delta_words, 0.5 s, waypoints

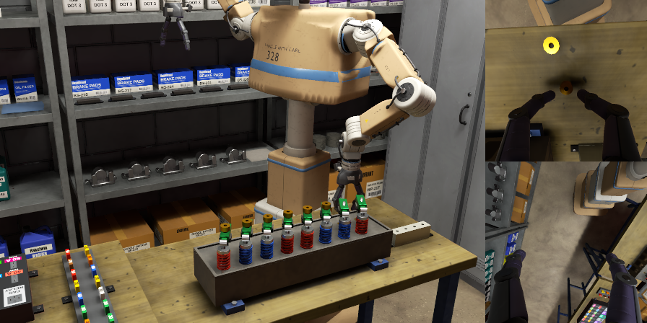R -248 248 1860, 0 100 0, 71 0 -71, 126, tips 0 -74 146, 0 74 147. L 350 737 1500, 0 100 0, 90 0 43, 34, tips 0 26 146, 0 -25 147. Base. Camera 1582, 0 35 93, 100 0 0

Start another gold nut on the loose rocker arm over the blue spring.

R right 0 L left 1 down 27 away 1 open 1t500500500i500500500 B500500500
